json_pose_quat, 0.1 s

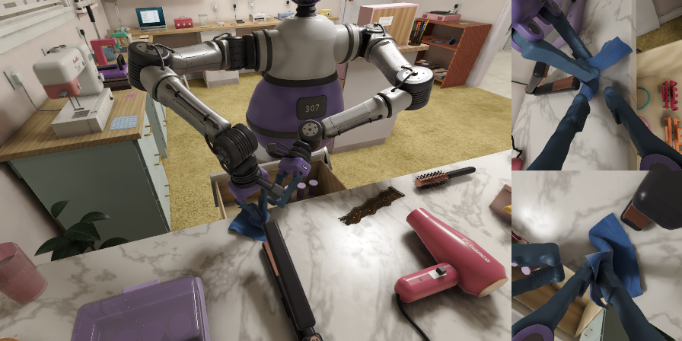R 534 -288 217, 0 21 -98, 35 -91 -20, 2. L 505 -234 217, 58 -64 -51, -81 -35 -47, 22. Camera 971 -383 694, -78 16 -61, 23 97 -3
{"right": {"position": [0.534, -0.288, 0.217], "rotation": [0.104, -0.978, -0.179, -0.017], "gripper": 0.002}, "left": {"position": [0.505, -0.234, 0.217], "rotation": [0.062, 0.660, -0.565, 0.491], "gripper": 0.022}}

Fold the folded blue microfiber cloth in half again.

{"right": {"gripper": 0.000}, "left": {"position": [0.514, -0.235, 0.216], "rotation": [0.144, 0.689, -0.526, 0.477]}}
